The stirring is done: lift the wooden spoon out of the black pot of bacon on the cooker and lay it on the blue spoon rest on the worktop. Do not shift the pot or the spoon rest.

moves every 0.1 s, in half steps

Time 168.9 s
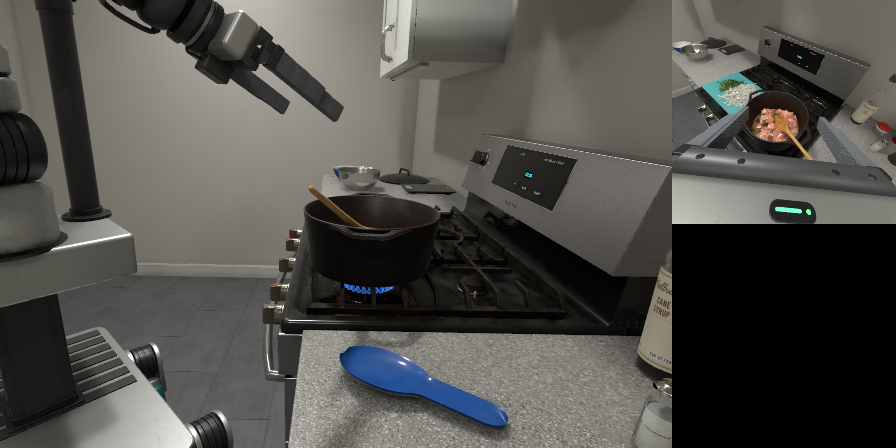C516 R490501407566551556562505422128e371428403

R500500500500500500496
R500504500495498502500
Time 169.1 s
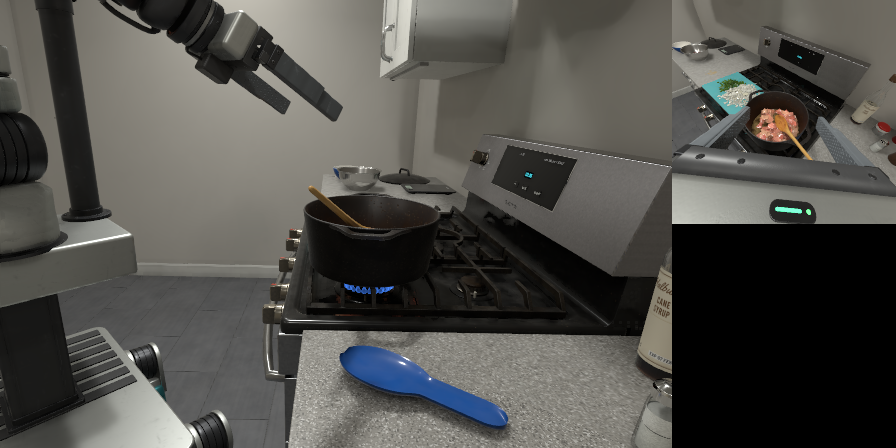C516 R490501407566551556562505422124e371428403

R503508499487496503494
R503516499477492506500
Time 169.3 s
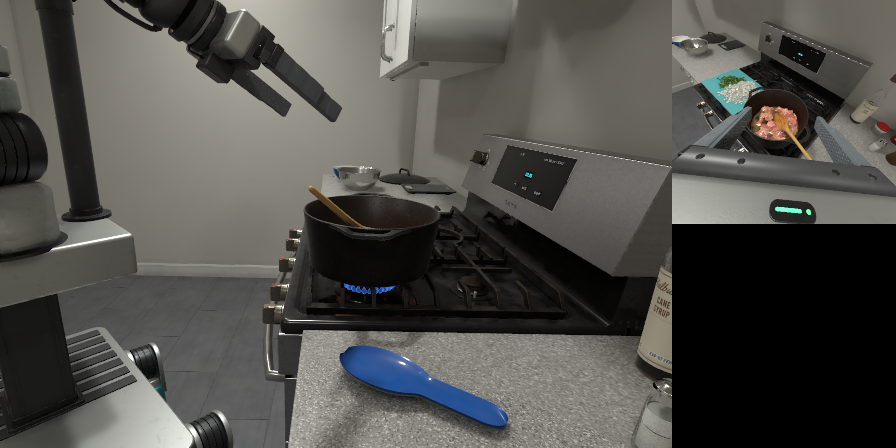C516 R490502407564554554563502423118e371428403

R504522500468490506494
R503526499461488509500
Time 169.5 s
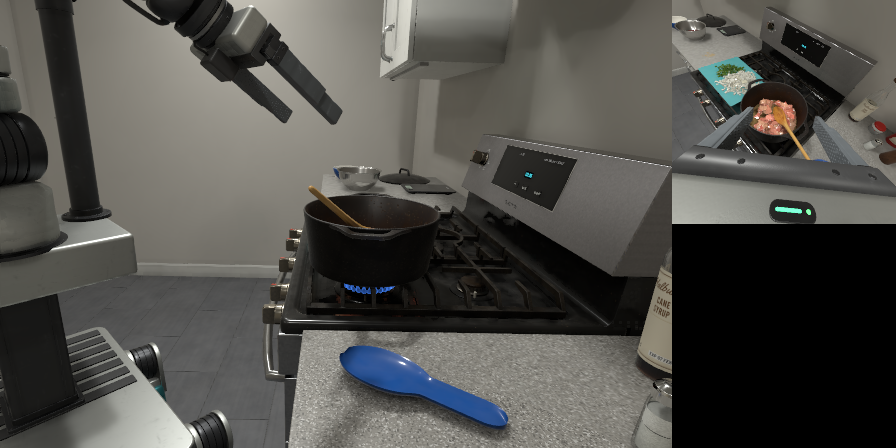C516 R490504407561561551566496425112e372428404

R504526500460486508494
R504524497459486510500
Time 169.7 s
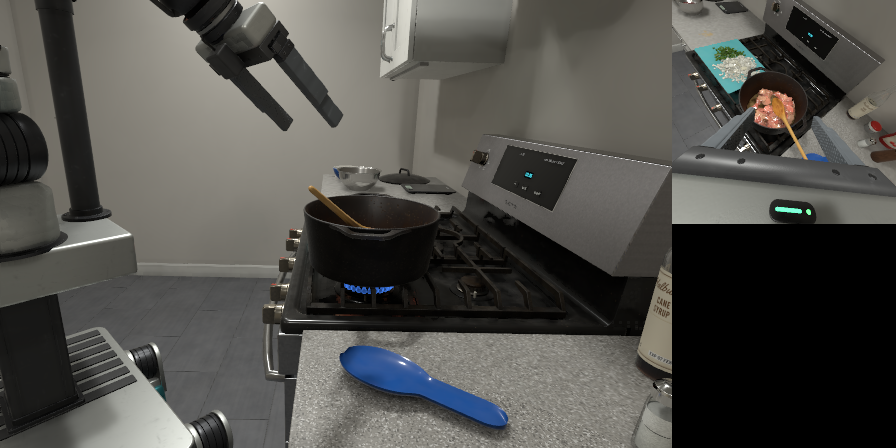C516 R491506407557568545570488429106e372428404

R505524498457486509494
R505524496457488509500
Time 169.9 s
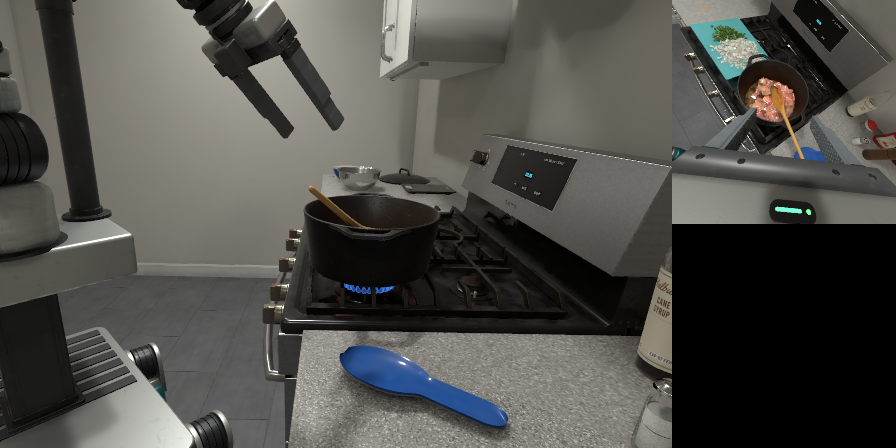C516 R491508407554575538573481434100e372428404

R505524496457486509493
R505524494457486509500
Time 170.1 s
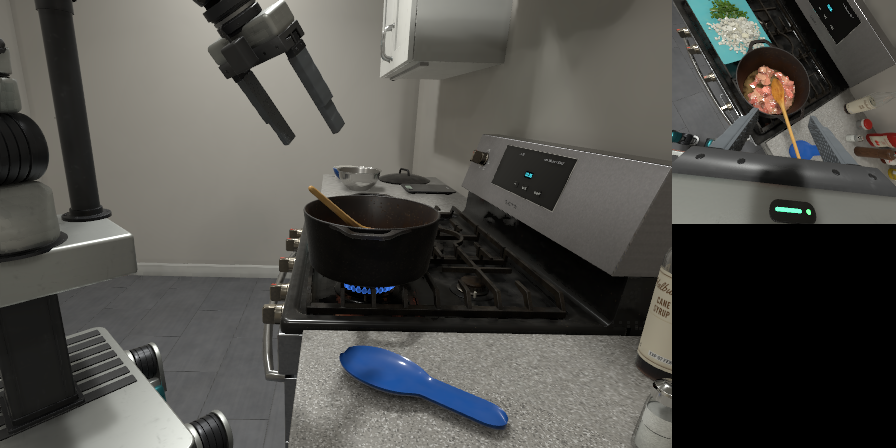C516 R491510406550581530576475440093e373428404

R505524496457486509494
R506522497458488508500
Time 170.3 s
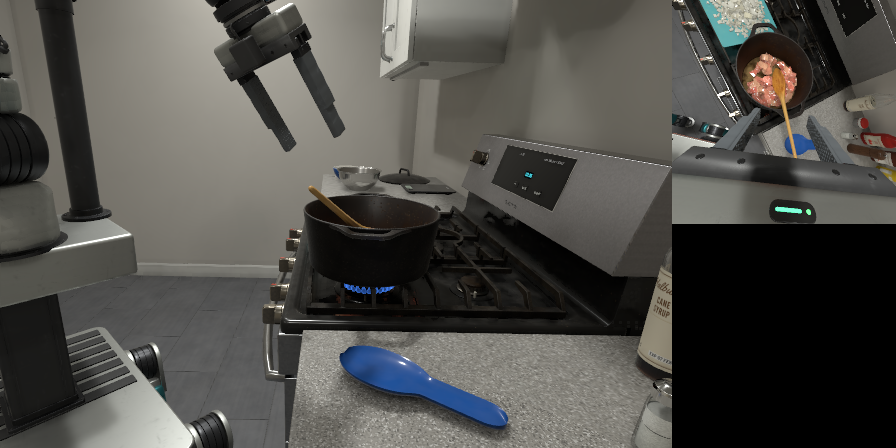C516 R492513406546586521579470447087e374428405

R507522495458488508494
R507520495457486509500
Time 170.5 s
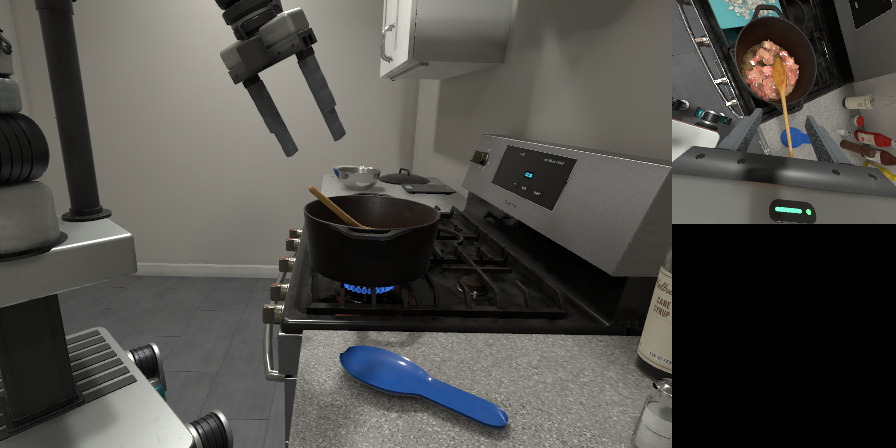C516 R493514406544589512582466454081e376429405

R505520494457486509493
R506520492457486509500
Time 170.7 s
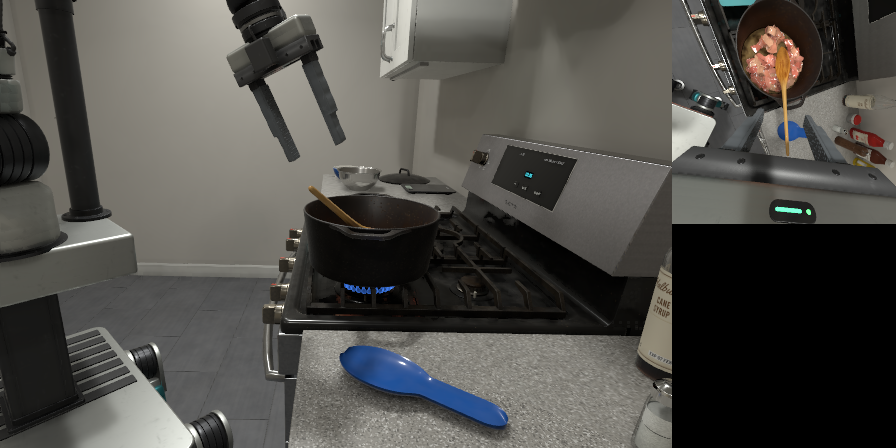C516 R493516405541591502585463463074e378429405

R506518492458486508496
R508516493461488507500
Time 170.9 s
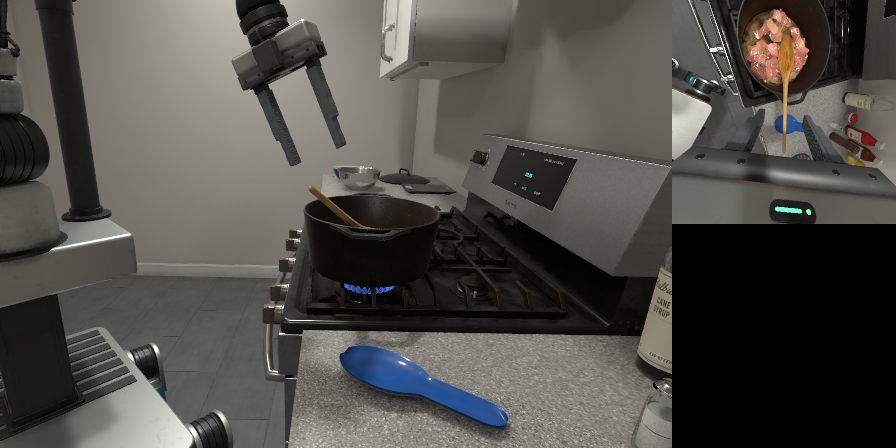C516 R494518404539592492587461471070e381429405

R507514495465490507500
R505508496475494505500
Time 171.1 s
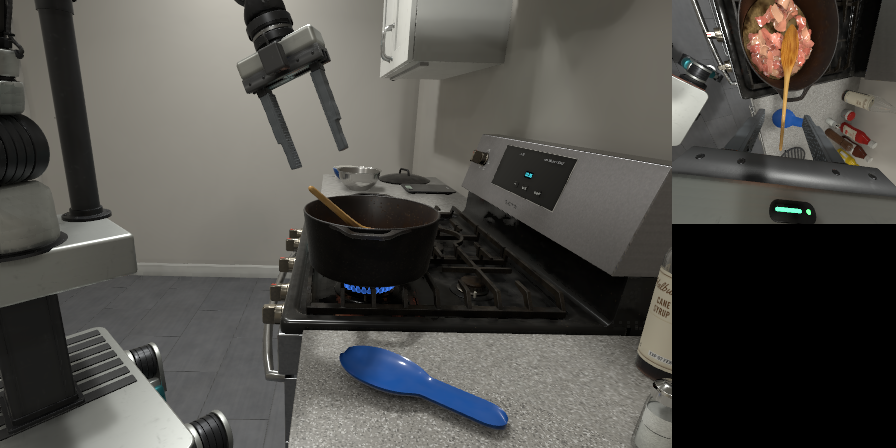C516 R494519404537591484589460478070e383430405

R504506497485496503500
hold
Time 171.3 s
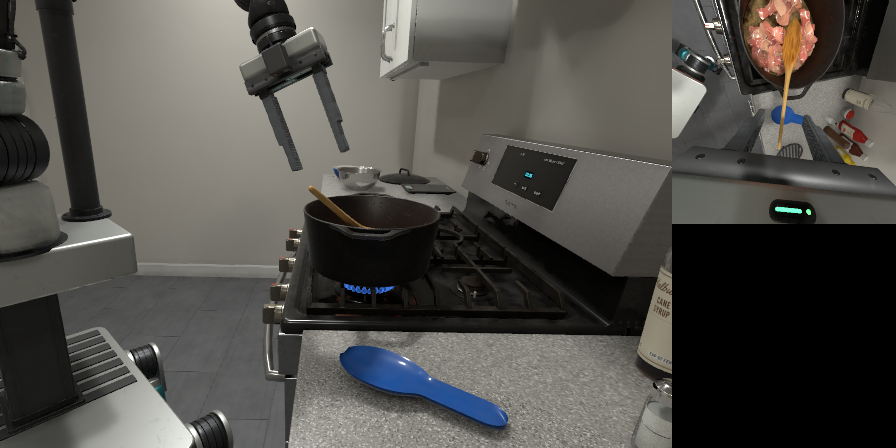C516 R494519404537591480589460480070e384430406

hold
hold
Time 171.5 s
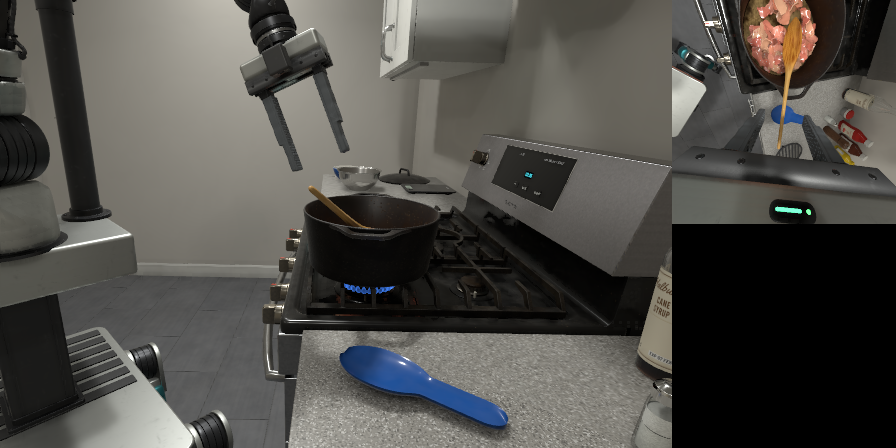C516 R495519404537591480589459481070e385430406

R505518494500500500489
R513536489497500501474
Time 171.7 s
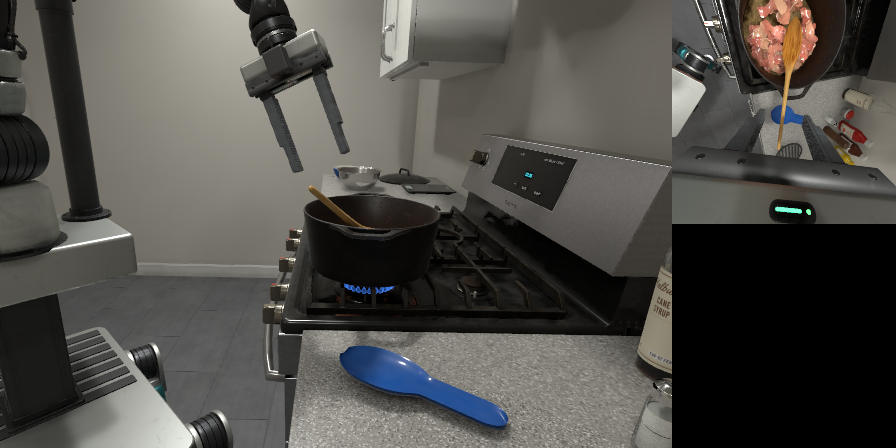C516 R495521403537591480589459481058e385430406

R521558481
R527570478497500501490
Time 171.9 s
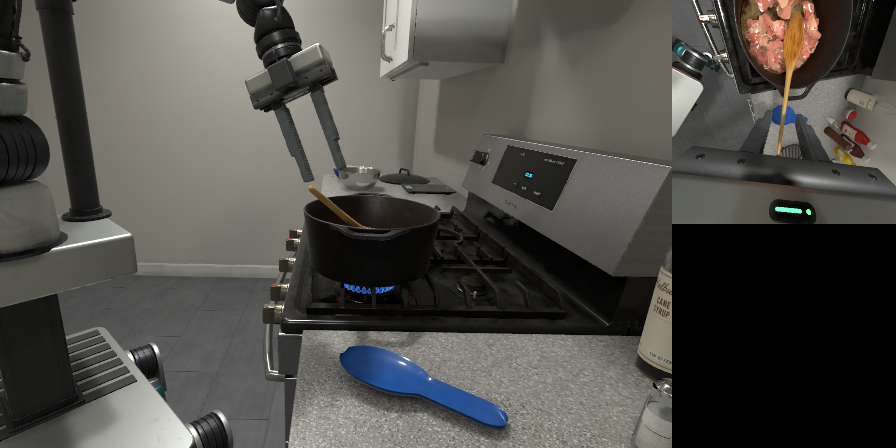C516 R497526402536591479590460481037e388431405

R527572478
R526568480498500499497
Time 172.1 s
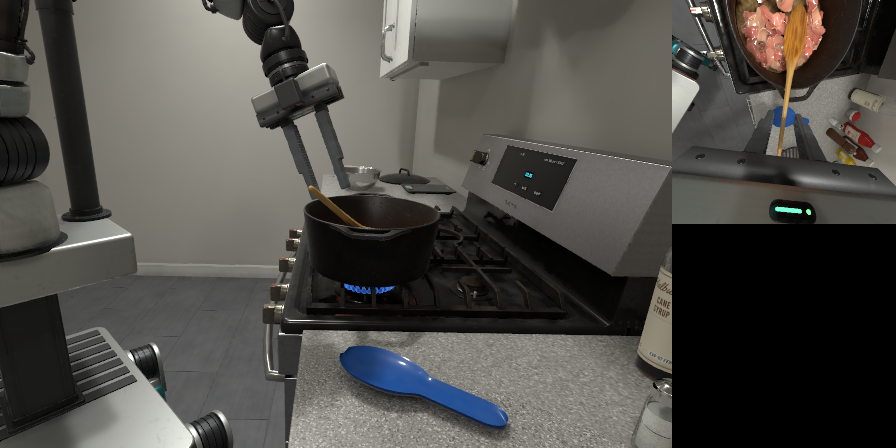C516 R500533400536591479590460481034e393432404

R523556487
R517544489500500500500
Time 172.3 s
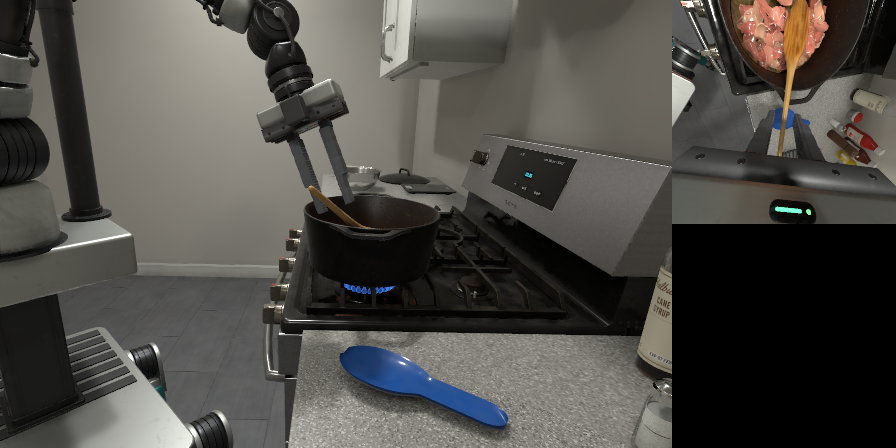C516 R501537399536591478590460481034e397433404

R511528492
R507516495
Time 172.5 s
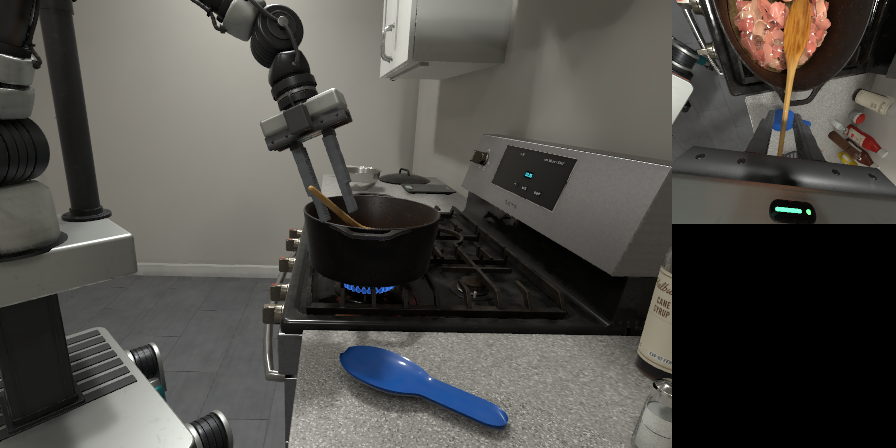C516 R502540398536591478590460481034e399434404

hold
hold
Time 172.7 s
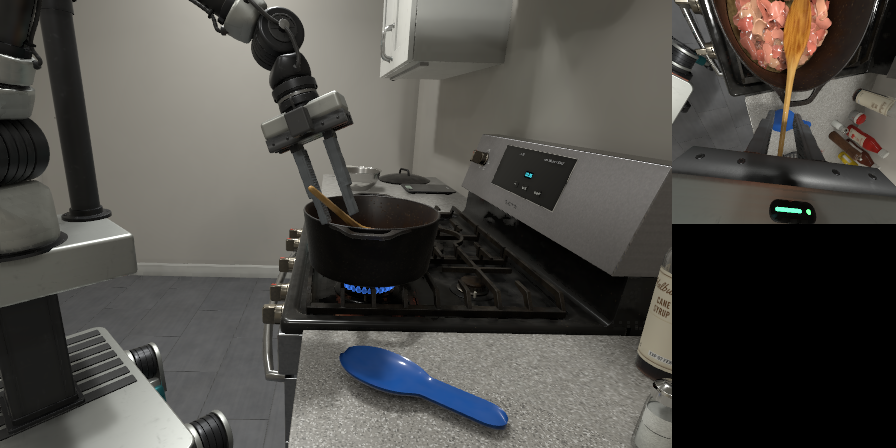C516 R503540398536591478590460481034e400434403

hold
R500500500500500500466
hold
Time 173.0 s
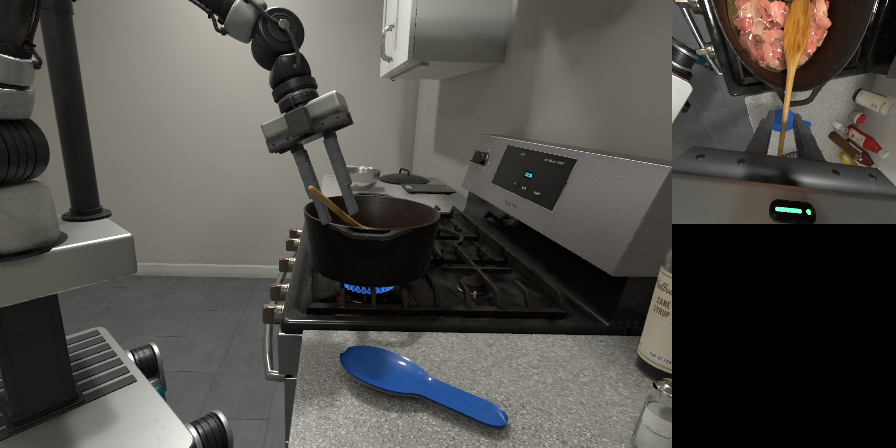C516 R503540398536591478590460481027e400434403

hold
hold
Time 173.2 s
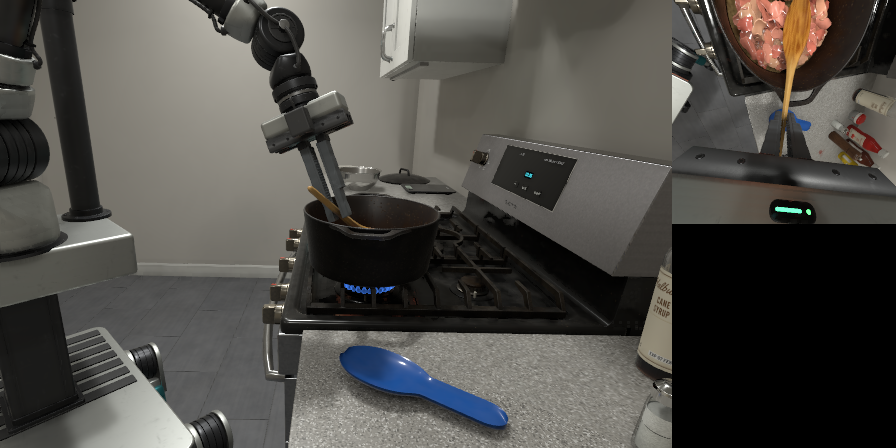C516 R503540398536591478590460481010e400434403

hold
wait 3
R495480497502502501500
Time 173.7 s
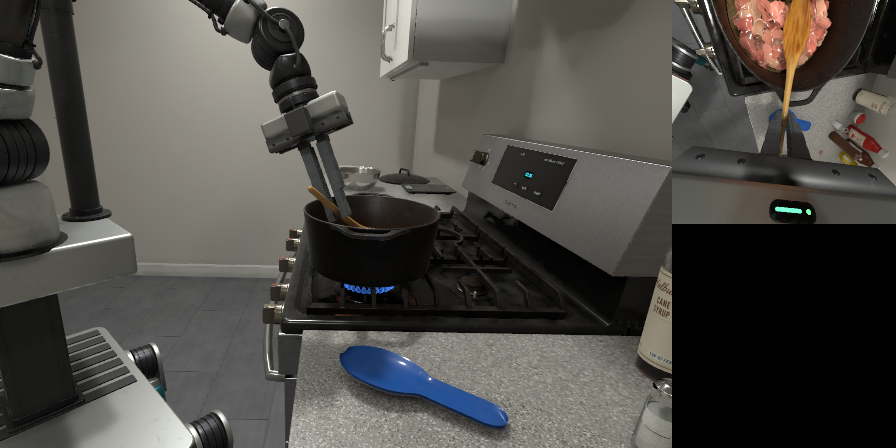C516 R503540398536591478590460481010e400434403

R489462494506504501500
R480456494514510503500
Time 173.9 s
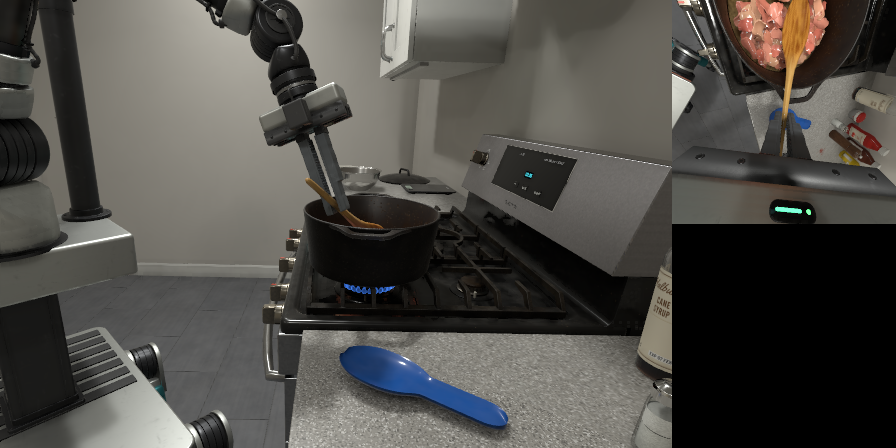C516 R501537397535591480589461479010e398434403

R471466496523516503500
R465476498530522507500
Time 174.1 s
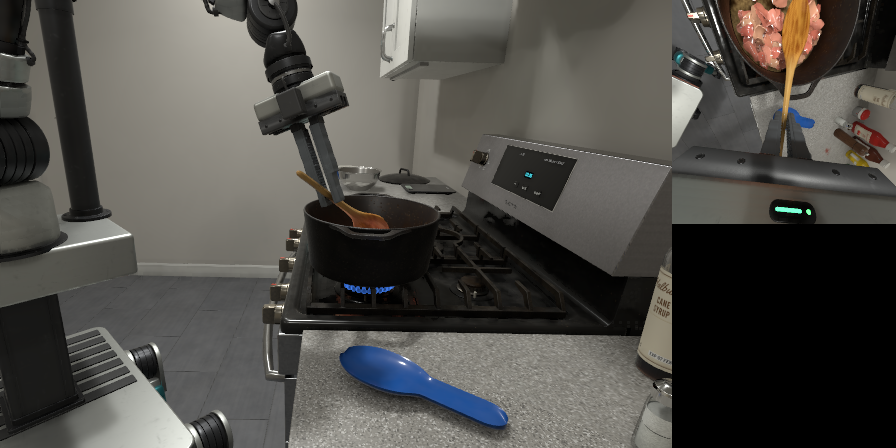C516 R499534397533593485589463471010e395433402

R460482499533524506500
R460482499535524507500
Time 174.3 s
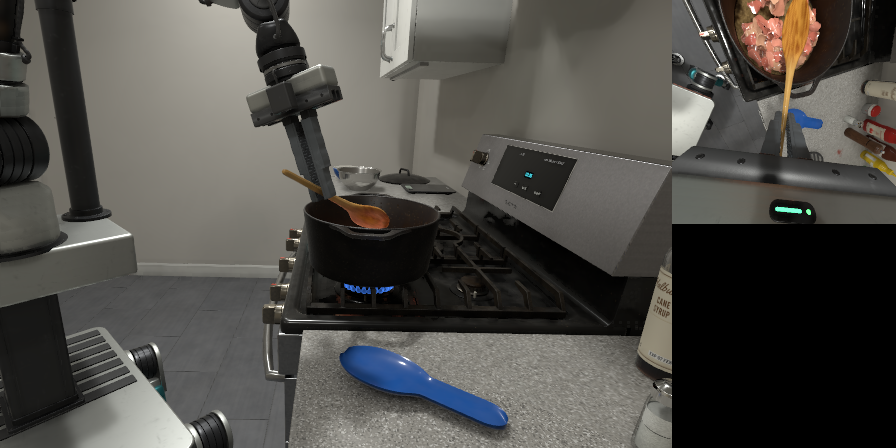C516 R495532397531595492587469462010e393432401

R460484499535522507500
R462482500535522507500
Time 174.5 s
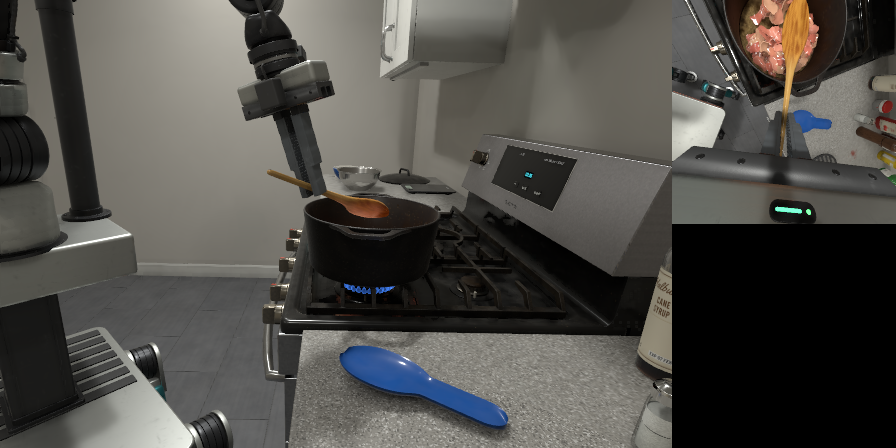C516 R492531397528596500584475453010e390431401

R463484501532522508500
R468484501529520506500
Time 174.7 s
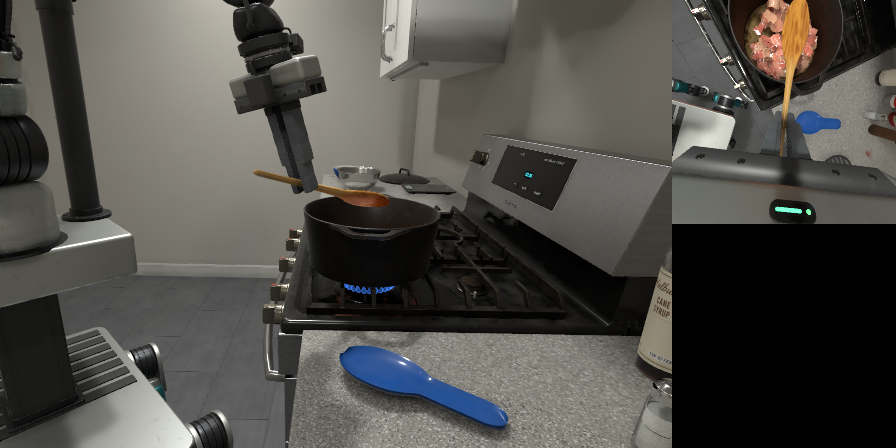C516 R489529397527596507581482445010e388431400

R473486500524516506500
R482492500516512504500
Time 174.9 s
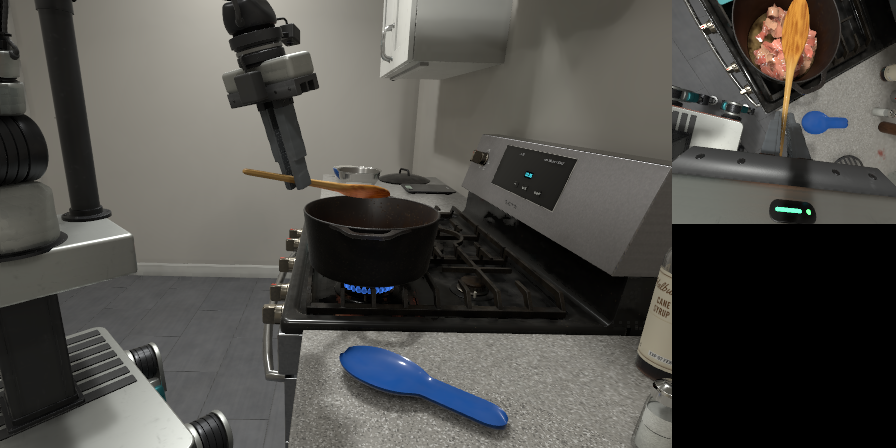C516 R486528397526596513579487440010e386430400

R491496500
R496498500504502500500
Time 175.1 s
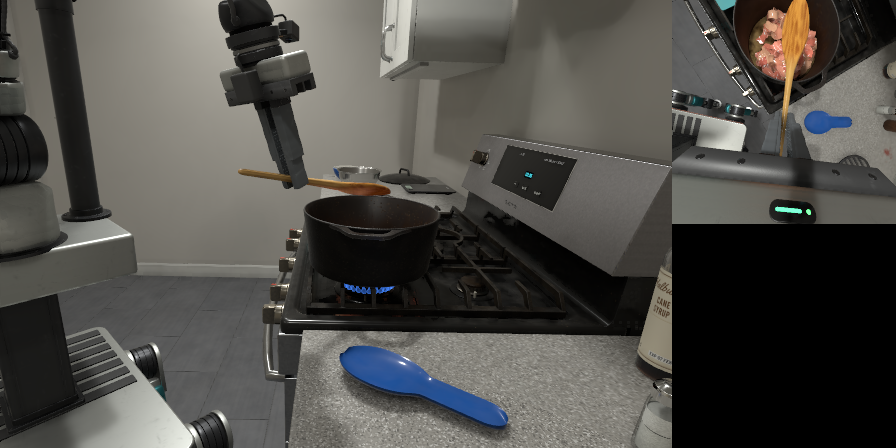C516 R486528397525596514578489438010e386430400

hold
hold
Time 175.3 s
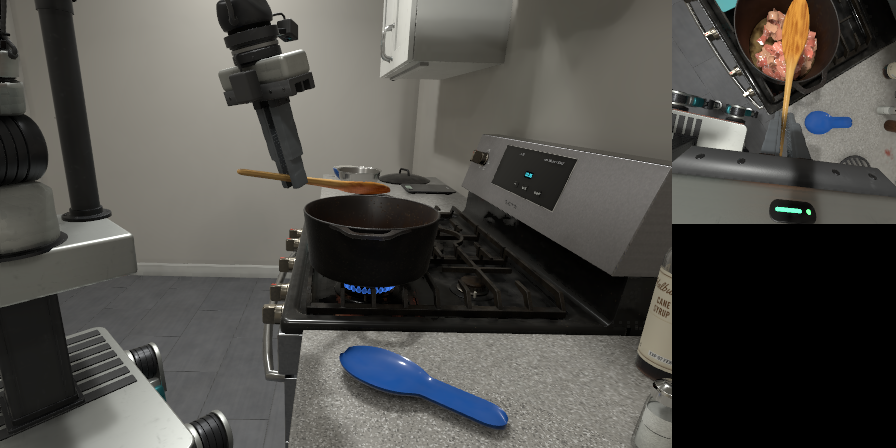C516 R485528397526595515578489438010e385430400

hold
hold
R501508498501508498500
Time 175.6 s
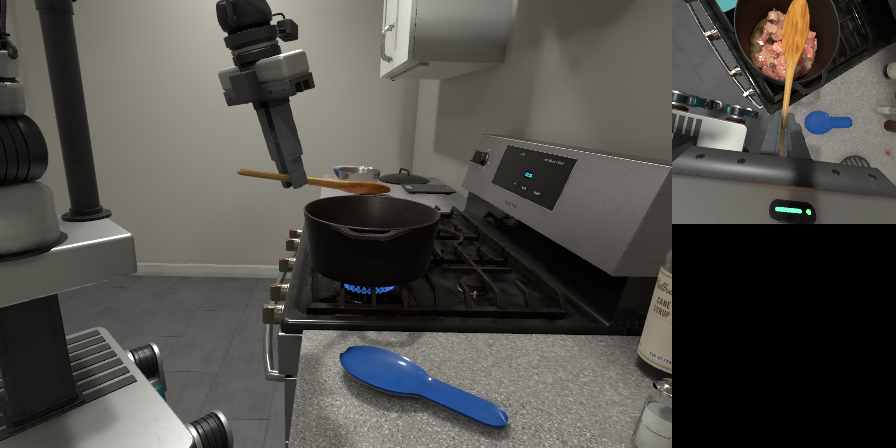C516 R485528397526595515578489438010e385430400

R503516495503518499500
R505524491506528497500
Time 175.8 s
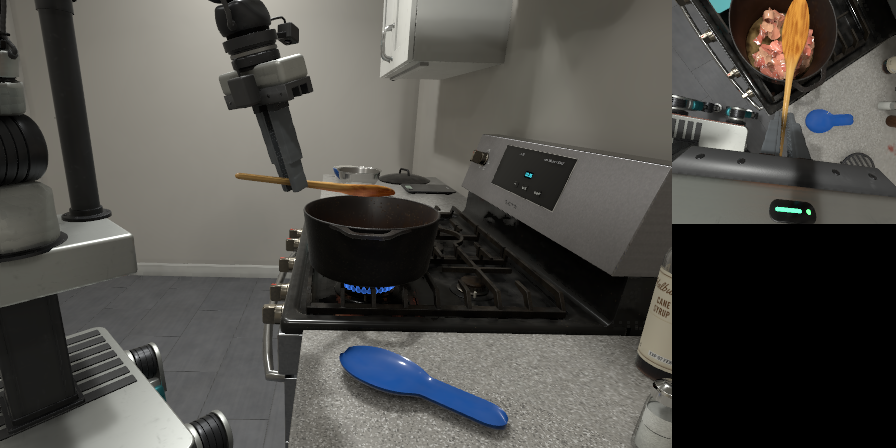C516 R486529396527595514574489433010e385430400

R507528486506536497500
R508534484509540496500
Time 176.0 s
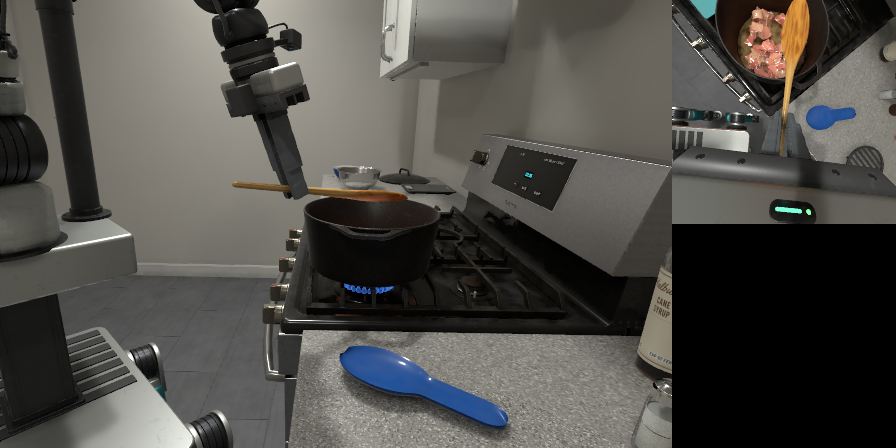C516 R486532395530595513566490425010e385430400

R508534484509542496500
R506536483509544496500
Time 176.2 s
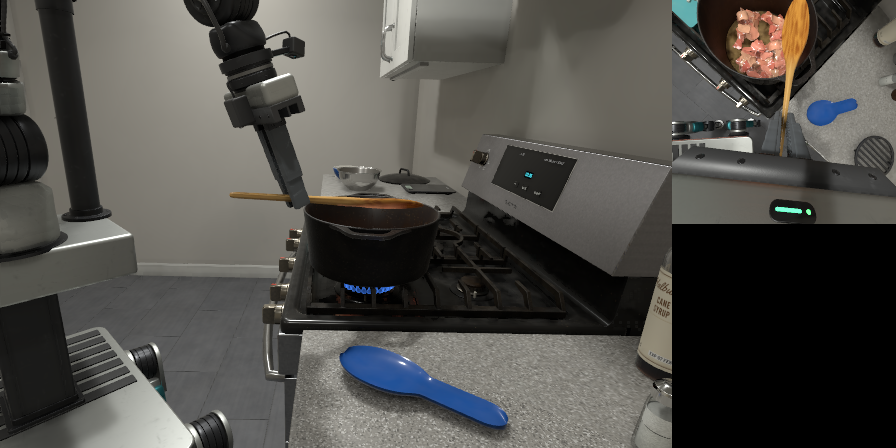C516 R487535393532594512555492417010e386430399

R506536483509544496500
R506536483509544496500
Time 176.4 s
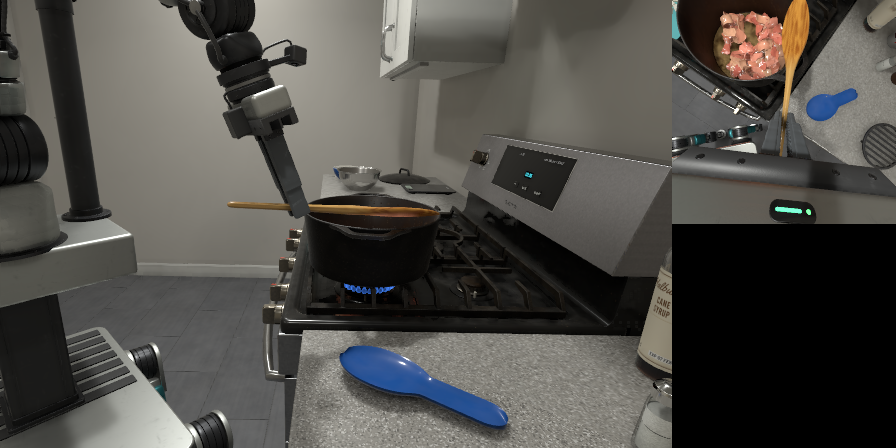C516 R488538392535593510543493410010e386430399

R506536483509542496500
R506536483507542495500
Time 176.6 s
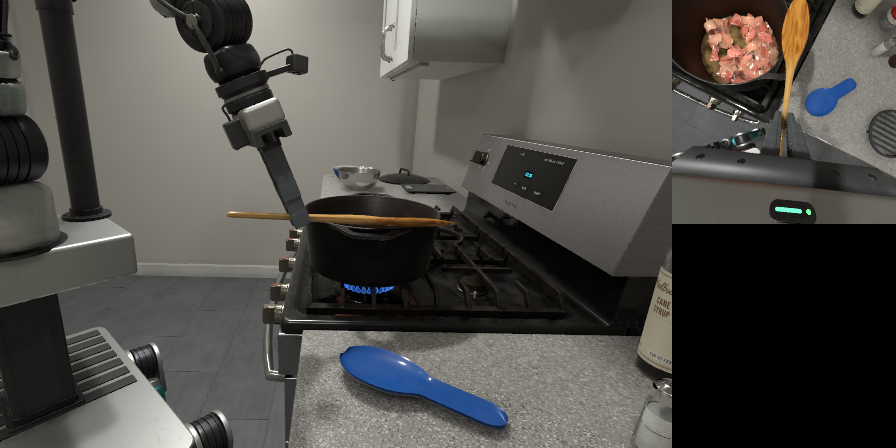C516 R488542391537592508531495405010e387431399

R506536483507542495500
R506536483507544495500
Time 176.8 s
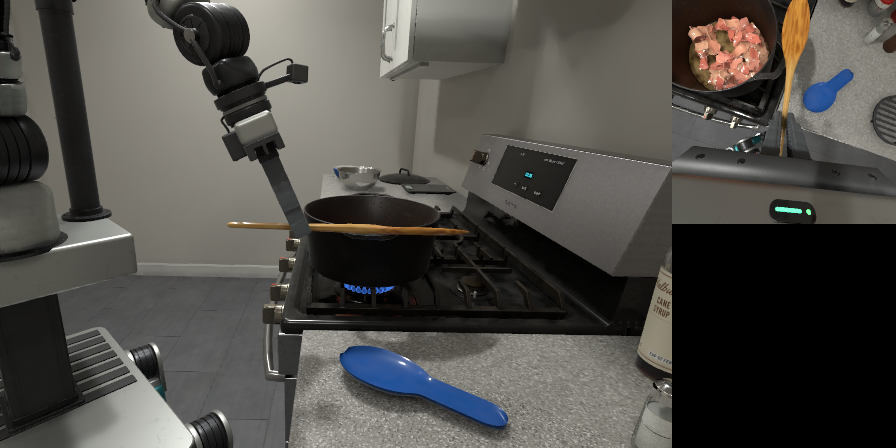C516 R489545389539592505518497402010e388431399

R506536483509544496500
R506536483509544496500
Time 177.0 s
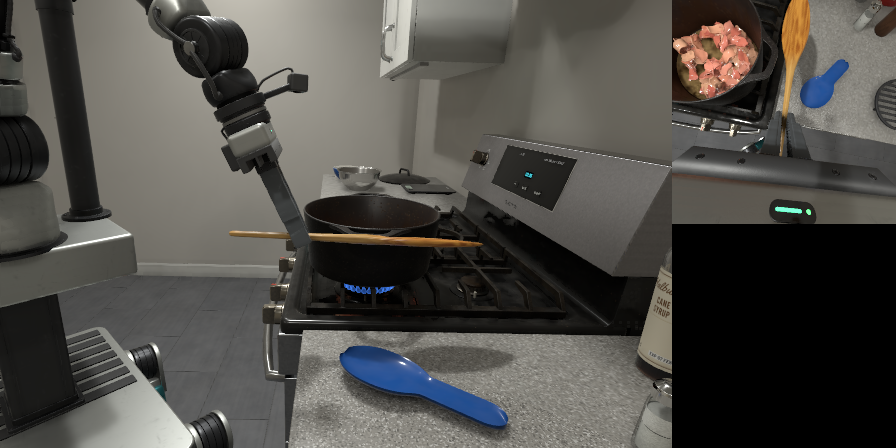C516 R489548388541591502505500400010e390431399

R506536480509544496500
R505536482509542496500e525506513
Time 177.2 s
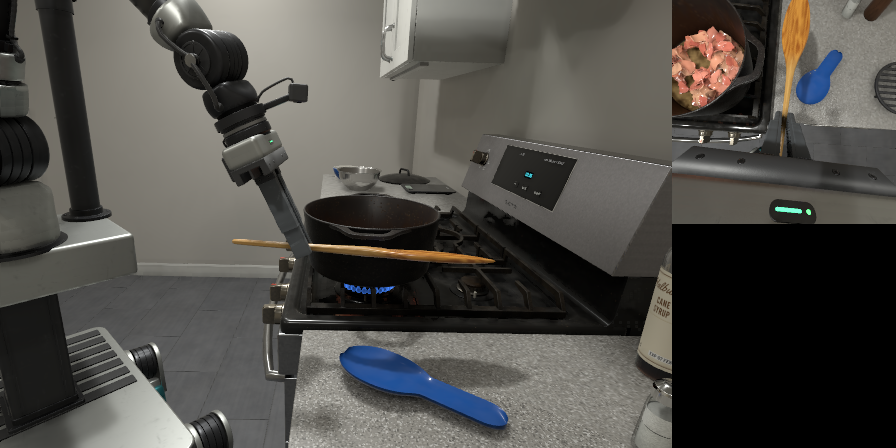C516 R490551386542591499491503400010e392432399

R504538484509542496500e530508529
R504538484509542496500e535510545
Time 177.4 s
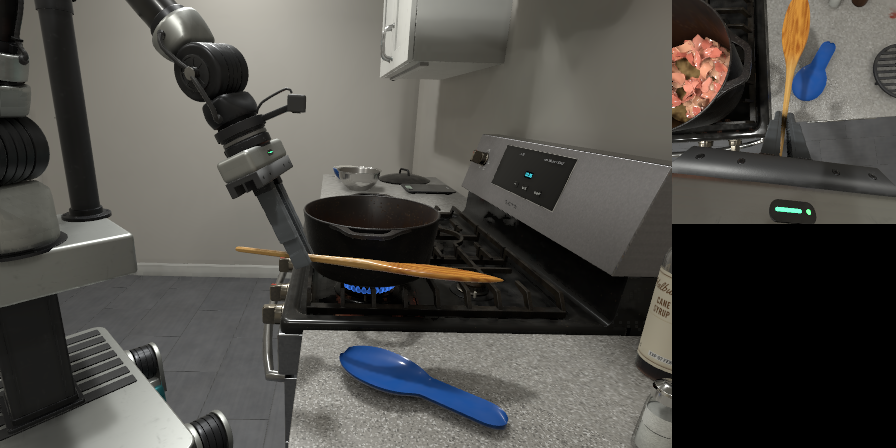C516 R490555384543590496479506402010e394433401

R505536482507544495500e538512553
R506534480507544495500e539514556
